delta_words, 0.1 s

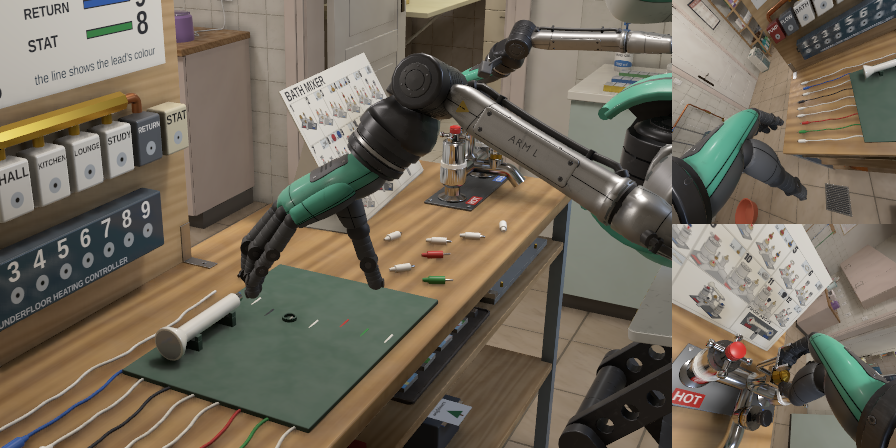R 281 489 1862, 8 97 24, -77 -9 63, 15, tips 5 32 123, 24 57 124, 8 66 125, -10 40 61, -21 39 55. L -22 375 814, -1 100 0, 100 1 -1, 96, tips 15 12 123, 21 -106 124, 4 -106 125, -13 -107 122, -28 -104 102. Base. Camera 648, 0 36 93, 100 0 0

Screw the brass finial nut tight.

R left 1 up 2 tipaway 1 cw 20 close 14t518527490i498493497m498486494r500501498l500501498 L right 0 B500500500
